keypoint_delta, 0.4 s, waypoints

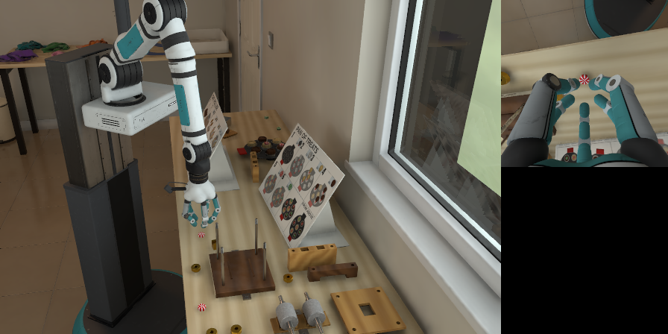R -164 858 1296, 0 100 0, 79 0 61, 35, tips 0 -26 147, 24 -7 147, 15 20 146, -15 20 147, -24 -8 147. Base. Camera 1773, 0 46 89, 100 0 0

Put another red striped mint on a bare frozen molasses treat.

R499554499504500504496500498t500502500i499500500m499498500r501498500l502501500 B500500500
